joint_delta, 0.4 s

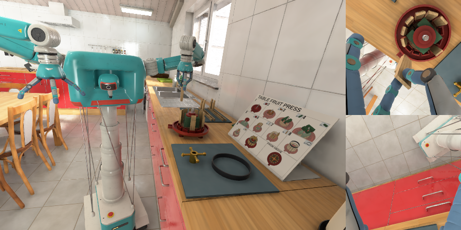R joints 105 74 -88 122 111 -82 -30, 373 -241 245, 1 0 -100, -13 99 0, 126, tips 0 -95 108, 95 0 109, 0 95 109, -93 0 110. L joints 81 85 -55 118 -66 109 117, 342 351 292, -13 8 -99, 48 88 1, 2, tips 0 7 122, 76 0 121, 0 -8 122, -75 0 122. Torso joints 532. Base. Camera 1104 -155 416, -81 48 -32, 49 87 8

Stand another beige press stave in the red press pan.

R499500500500499501500500t500500500i500500500m500500500r498500498 L429492474541433424507498t500486490i500500500m500521485r499500499 B500500500
